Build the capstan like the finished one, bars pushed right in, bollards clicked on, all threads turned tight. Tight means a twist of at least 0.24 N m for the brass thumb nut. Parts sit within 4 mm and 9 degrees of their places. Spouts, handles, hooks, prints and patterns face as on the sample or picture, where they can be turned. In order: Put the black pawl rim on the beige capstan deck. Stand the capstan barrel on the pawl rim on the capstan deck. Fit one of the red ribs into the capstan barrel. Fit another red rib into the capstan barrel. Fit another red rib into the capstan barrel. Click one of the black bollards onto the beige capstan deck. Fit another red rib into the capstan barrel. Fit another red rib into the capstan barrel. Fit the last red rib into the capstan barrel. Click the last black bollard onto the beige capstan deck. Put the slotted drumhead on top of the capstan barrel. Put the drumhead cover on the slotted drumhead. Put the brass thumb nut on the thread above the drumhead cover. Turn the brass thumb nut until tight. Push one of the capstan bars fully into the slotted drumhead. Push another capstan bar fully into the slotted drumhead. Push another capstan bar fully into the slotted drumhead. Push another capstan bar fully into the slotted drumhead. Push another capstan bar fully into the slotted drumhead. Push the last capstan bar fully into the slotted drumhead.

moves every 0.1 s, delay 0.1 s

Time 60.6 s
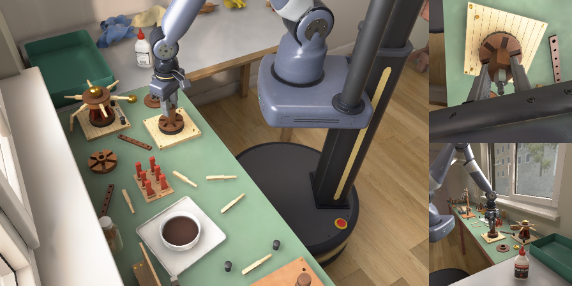C545 R468689469499600500449500414031e506555479

hold
R500501501500500500500
hold
hold
R500501501500500500515
hold
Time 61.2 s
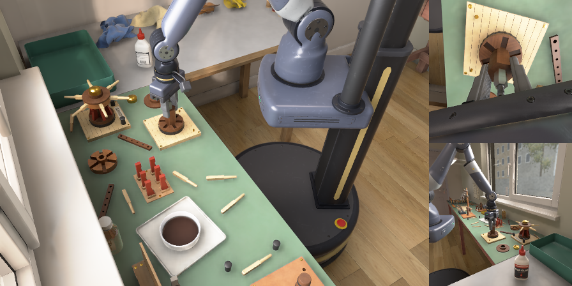C545 R468689469499600500449500414036e506556479

hold
hold
R501498501
R501494501
R501488500
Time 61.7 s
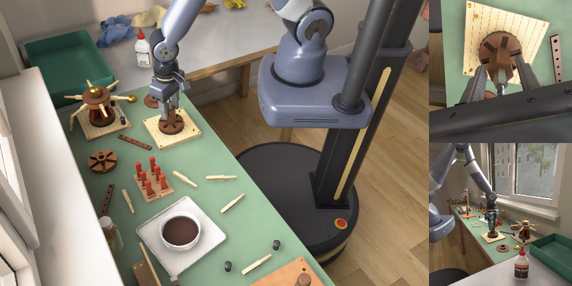C545 R468689470499600500449500414046e505556479

R501481500
R500474501
R500465501
R500459499500498500500
R499468489500491500500
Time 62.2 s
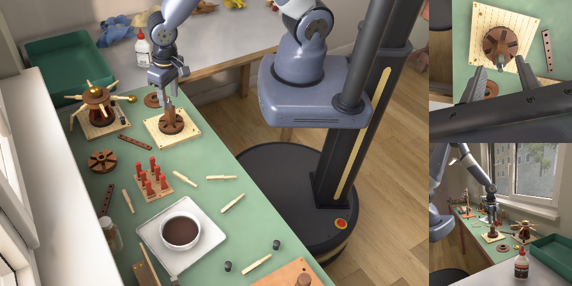C545 R467673469499600500450500414046e517547482

R497481478500485500500
R495495471500482500500
R495503469500482499500
R494509468500482499500
R494511468499482500500
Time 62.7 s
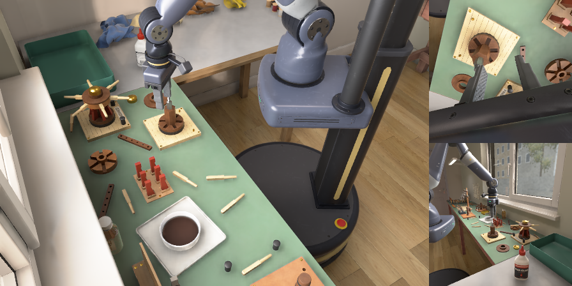C545 R465670454500600500479500402046e517548475

R495512469499482500500
R495513469499481500500
R495514470500481500500
R495514471500482500500
R495515471499482500500
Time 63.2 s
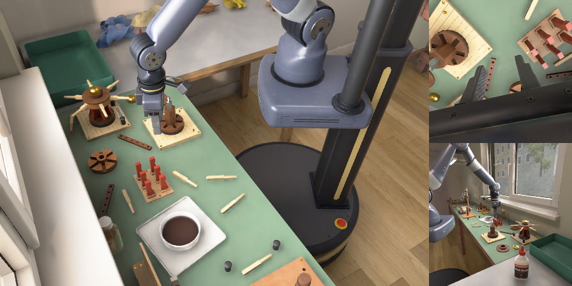C545 R462678437500600500514500401046e511556464

R496516473499483500500
R496516476500485500500
R497513482500487500500
R498509488499491500500
R499506494499495500500
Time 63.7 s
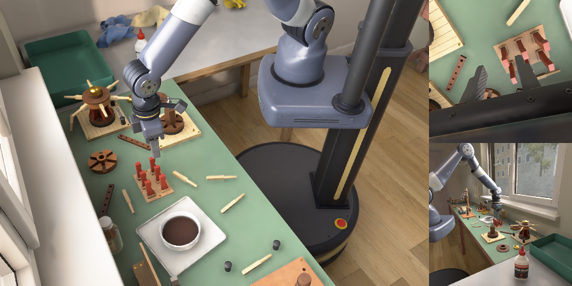C545 R460686425501600500539500408046e507564456

R500503498
R501501500500499501500
R501499501
hold
hold
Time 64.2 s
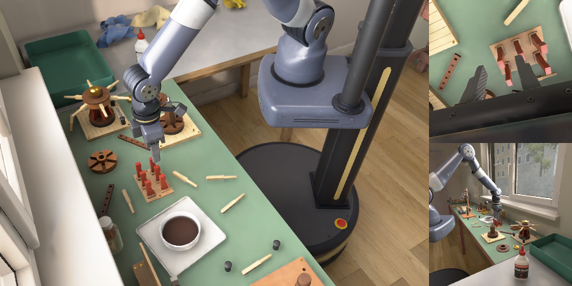C545 R460687425500600500541500409046e506564456

hold
R501499501500500500473
hold
hold
hold
hold
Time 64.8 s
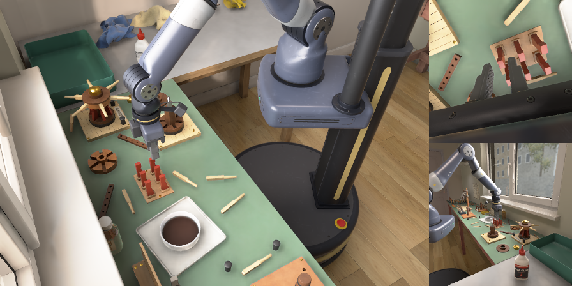C545 R460687425500600500541500409020e506564456

hold
R500501501500499500500
R500503501500498500500
R501507501500496500500
R501511502499494500500
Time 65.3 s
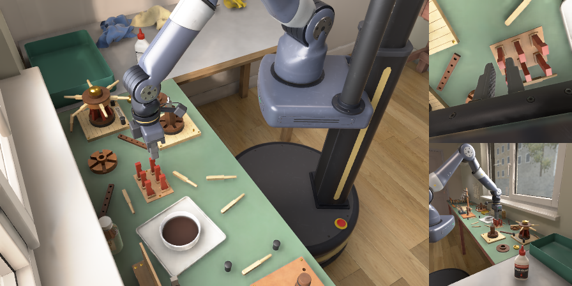C545 R460688425500600500543500410019e506565456

R501514502499495500500
R501515501500498500500
R500512500
R500509501
R501505501
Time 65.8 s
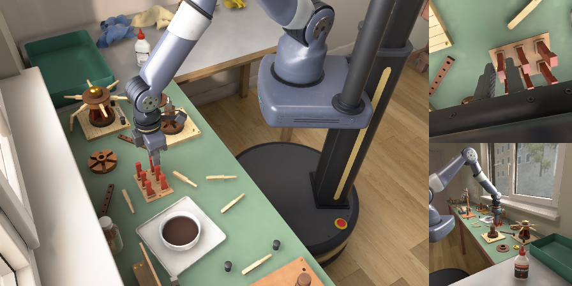C545 R460695425500600500548500412019e503569454

hold
hold
hold
R500499501500499500482
hold
hold
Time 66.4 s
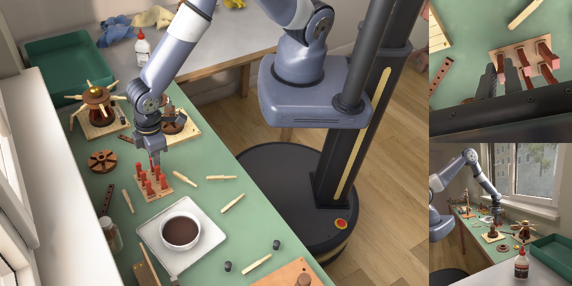C545 R460696425500600500549500413009e502570453

hold
R501497501
R501492501
R501483502
R502473505499498500500
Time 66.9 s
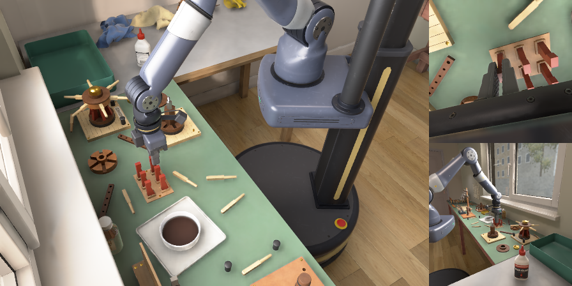C545 R460694425500600500549500413008e503569454

R504464511499495499500
R506459521499493499500
R508460529498492499500
R509462534498491499500
R510465538499491498500
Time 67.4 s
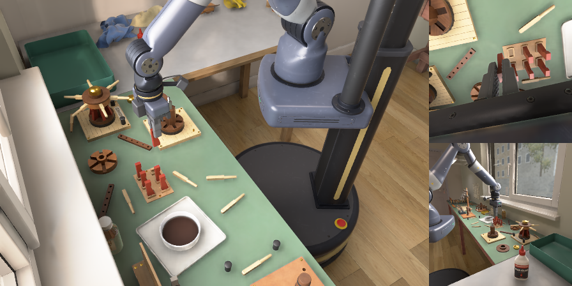C545 R463675435502600497559496419008e511556464

R511470541499492498500
R512474545499492499500
R512479547499491499500
R512486548499491498500
R512496549499492498500
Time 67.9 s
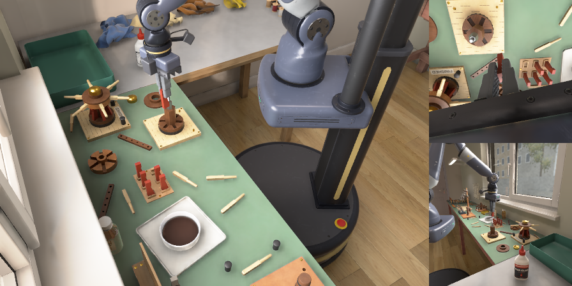C545 R469660461505600495572492431008e524543482

R511511546499492498500
R508526538499492498500
R505539527499491499500
R503545515499492499500
R501543507499493499500
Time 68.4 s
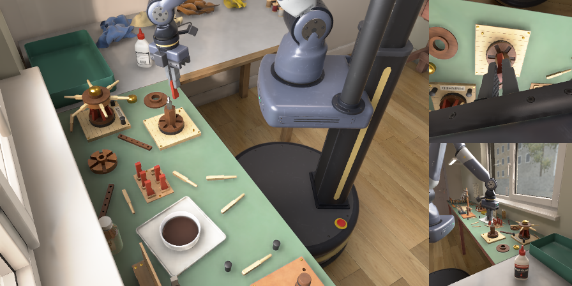C545 R472675478510599493581488443008e514548488

R498535500500495499500
R497524495500497500500
R497515494
R498507496
hold
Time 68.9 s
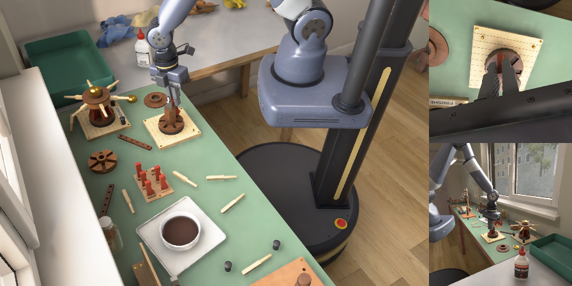C545 R471688477511599493584487448008e505555486

hold
R501499500
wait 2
R500500500500499500500
R499501499
R499502499
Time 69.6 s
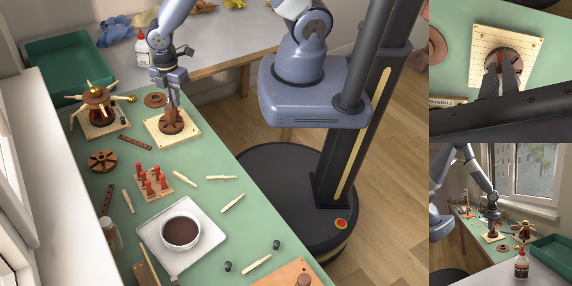C545 R471688476511599493585487448008e504556486

R500502500
R500501501500498500500
R499500501500495500500
R499500501499493500500
R499500501500494501500
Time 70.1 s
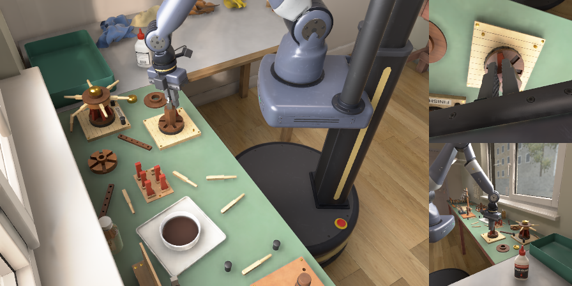C545 R470689476511599494588487454008e503556486

R500500501502497504500
R503501500504500507500
R504502499504503507500
R504502498503506506500
R503502499502505503500
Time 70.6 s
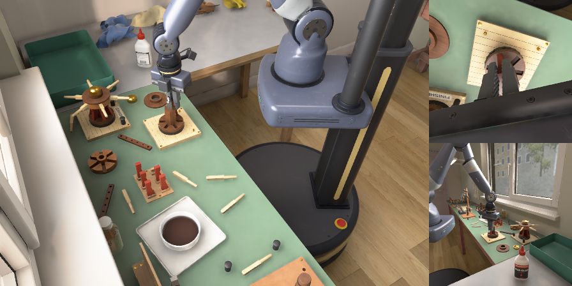C545 R471690476501600499587498452008e506555483

R502502500501503501500
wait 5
R501501500
hold
hold
R501501500500500500510
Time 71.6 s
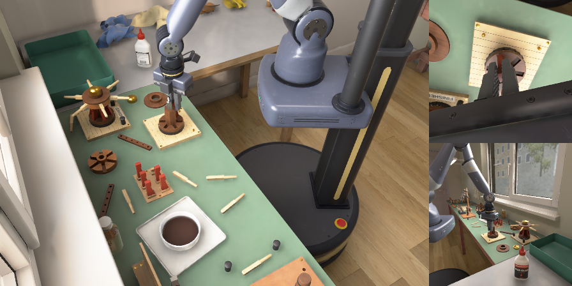C545 R471690476500600500586500449008e506555483

hold
hold
hold
R501496501
R501491501
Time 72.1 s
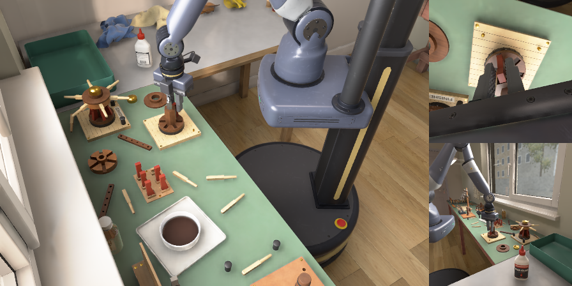C545 R471690476500600500586500449018e506555483

R501483500500501500500
R500472500500502500500
R500461499500503500500
R500452498500506500500
R500450493500508500500
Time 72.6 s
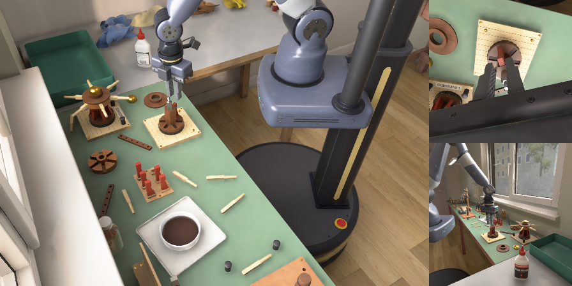C545 R471673475500600500583500445018e519545485

R499450486500509500500
R497457476500509500500
R496468465500508499500
R495485456499508499500
R494502452499509500500
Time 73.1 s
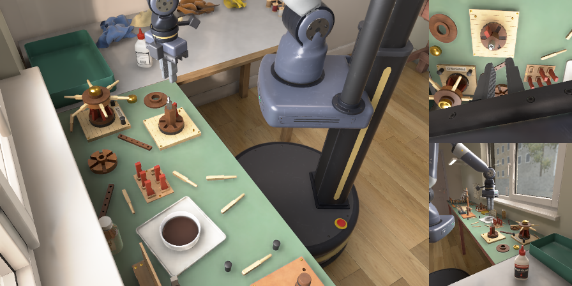C545 R470654460501600500573500432018e530540481

R494515453500509500500
R494524454500508500500
R495529457499508500500
R495533459499509501500
R495534462499508501500
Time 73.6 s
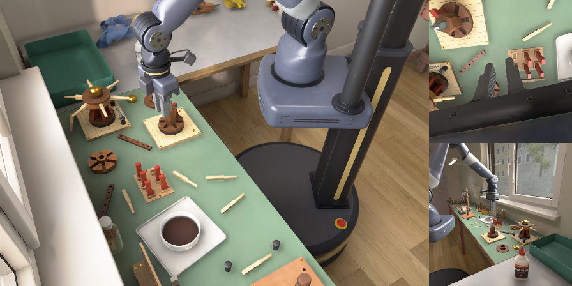C545 R467665437501600500562500422018e521547470

R495536463499508500500
R496535467499508500500
R497531474500507500500
R498524481500505501500
R499516489499503501500
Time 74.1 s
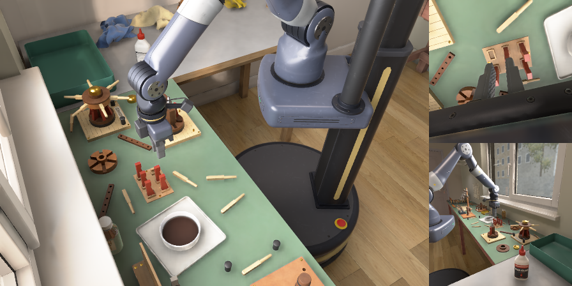C545 R465685419501600501550500413018e510563453

R500508496499502500500
hold
R501500500
hold
hold
R500499501
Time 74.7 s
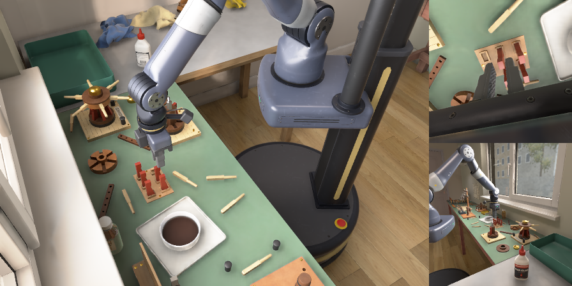C545 R465687417501600500548500412018e509565452

hold
R500498501
R500498501
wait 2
R500505501
R501511501500499500500
R501517501
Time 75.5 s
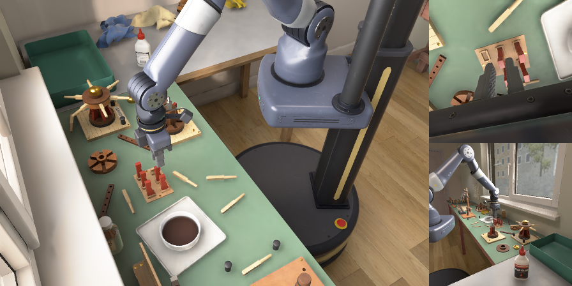C545 R465687417501600500548500412018e508565452

R501519501
R500515501
R500510501
hold
hold
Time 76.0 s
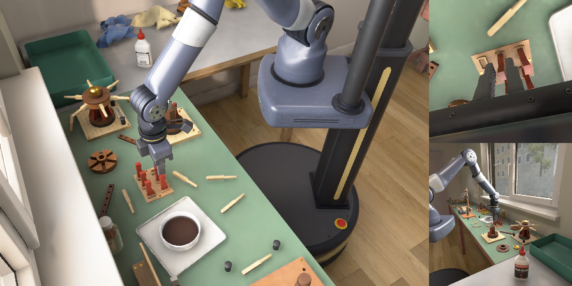C545 R465696417501600500549500413018e505571449

hold
hold
hold
R502500500
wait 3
R501499501500500501482
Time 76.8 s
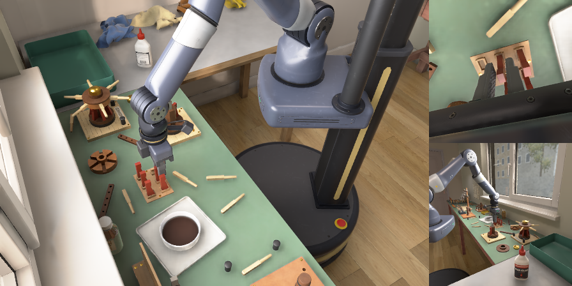C545 R465696417501600500549500413018e505571449

hold
hold
hold
R500496501
R500492501
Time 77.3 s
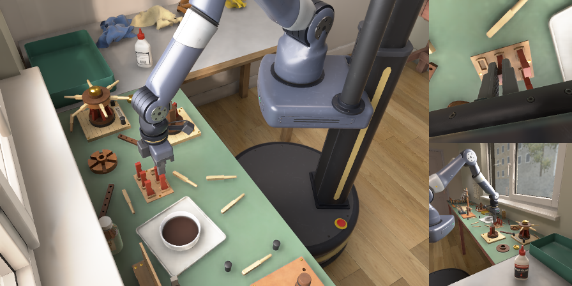C545 R465696417500600500549500413008e506570449

R502485505500502500500
R505479513501505500500
R509478526502508501500
R514482538502511501500
R517486546503513501500
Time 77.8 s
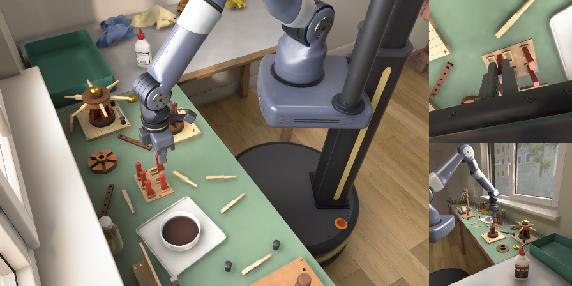C545 R467687425499600502541502409008e510561456

R517488550503513501500
R516491550504513501500
R517493551504514500500
R516496551504514500500
R513498550503513500500
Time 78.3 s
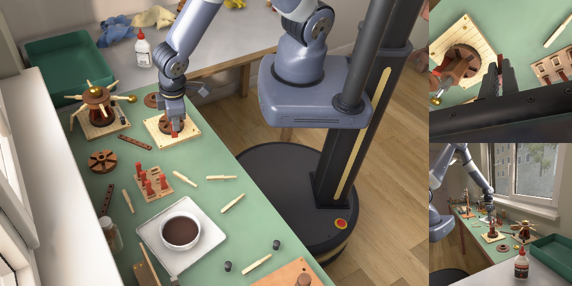C545 R476682452499600508516508402008e515551469

R508503543503511500500
R500509530503508500500
R495512517502505500500
R493511507
R495507502
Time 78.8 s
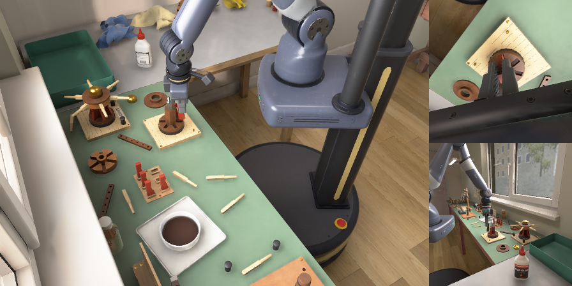C545 R477686469501599512501512401008e511553475

hold
hold
R500499500
hold
R500500500
R500502501500498500500
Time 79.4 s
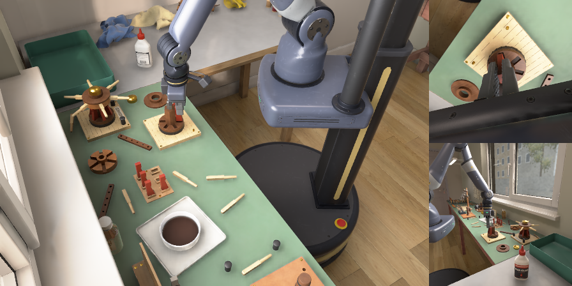C545 R476687469500599512501512401008e510553474

R500502501500497500500
R500502501
R500501500500501500500
R500501498500504501500
R501500498500506501500
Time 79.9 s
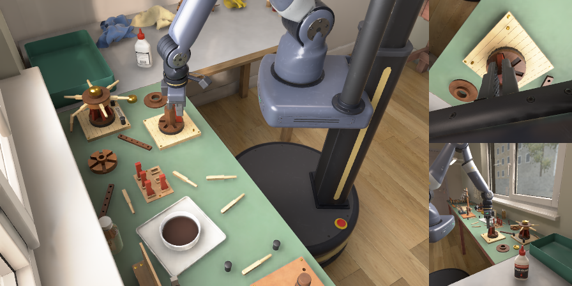C545 R475689469500599512502512401008e509554474

R501500498500506501500
R501500499498505500500
R501501502494502500500
R500502504492498500500
R500502505492495500500
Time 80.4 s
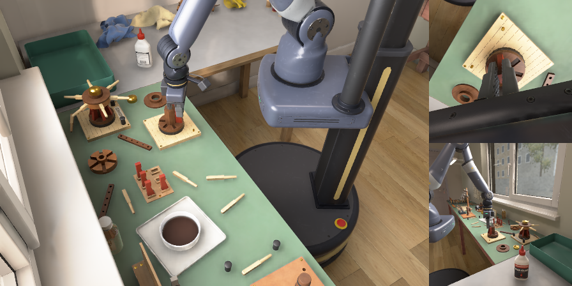C545 R475689468500600507495507400008e508554476

R500502504494495500500
R501502503497496500500
hold
R501501501
hold
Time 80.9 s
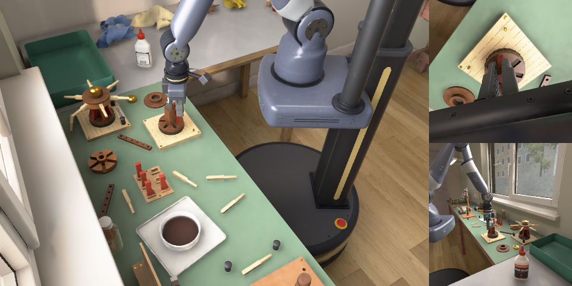C545 R475690469500600500501500400008e507554479

hold
R501500501501500500510
hold
R501500500500500500500
R500500500
R500497501
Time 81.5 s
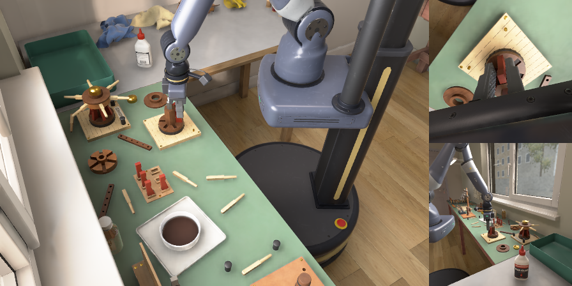C545 R475690469500600500501500400018e507554478

R501491501
R501482500500499500500
R500471500500498500500
R498461496500495500500
R495454490500492500500
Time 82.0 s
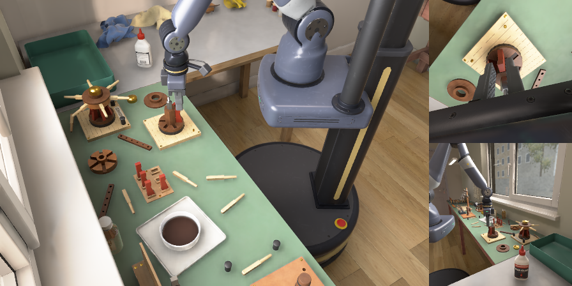C545 R475678469500600500505500400018e517547481

R490460479500490500500
R483472466500490500500
R479488457500490500500
R477502454500490500500
R477513455499490500500
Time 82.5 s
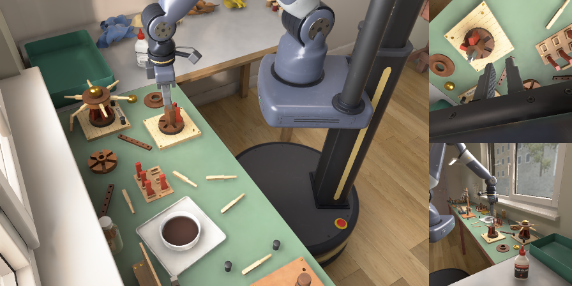C545 R466667450500600501524501403018e519547474

R478519456499489500500
R479523458499489500500
R479527459499490500500
R481527463499491501500
R485525469499491501500
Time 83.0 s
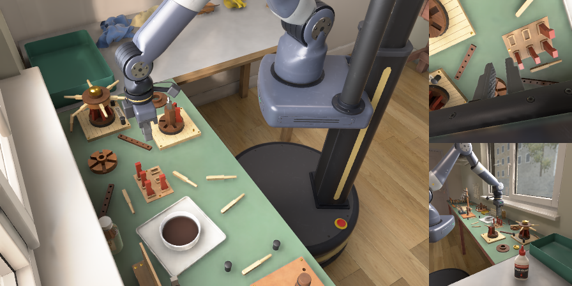C545 R455680427500600500542500409018e507562459

R489521478499493500500
R494515487500496500500
R497508495500498501500
hold
hold
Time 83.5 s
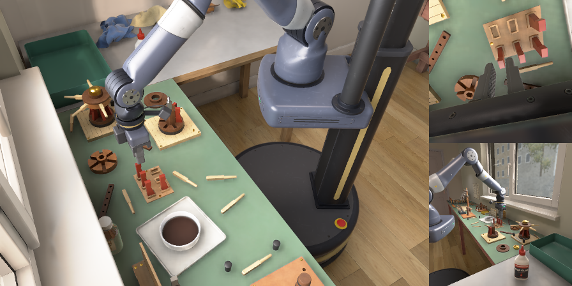C545 R451687420500600500549500413018e502570454

hold
R501505501
R501511501
R501516501
R500518501
R501514501
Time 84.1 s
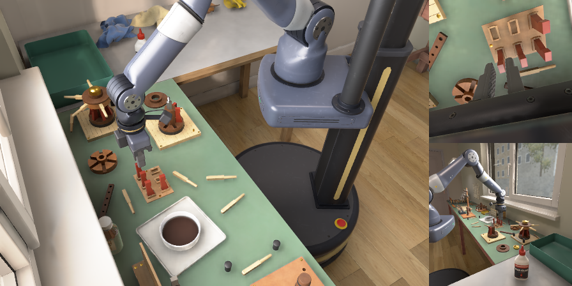C545 R452692420500600500549500413018e500574452

R501509501
R501504500
hold
hold
hold
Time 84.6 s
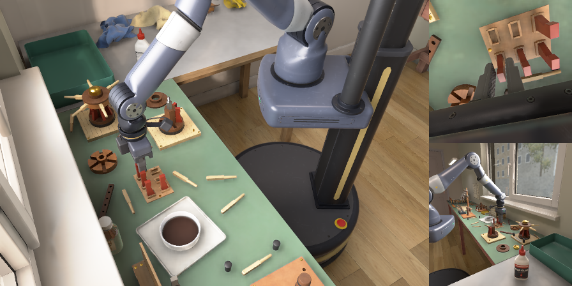C545 R452696420500600500549500413018e499575452

R500499501500500500482
hold
R501499501
hold
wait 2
R501496501
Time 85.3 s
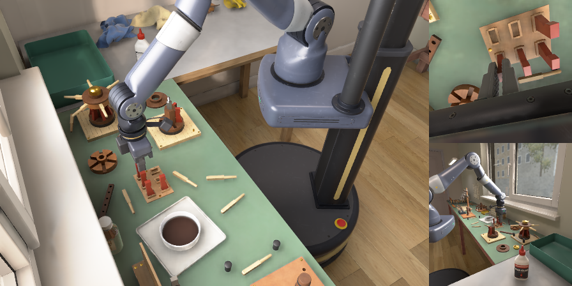C545 R452696420500600500549500413008e499575452

R501491501
R501487501500503500500
R501487502500507500500
R501488504500512500500
R502490507500516500500
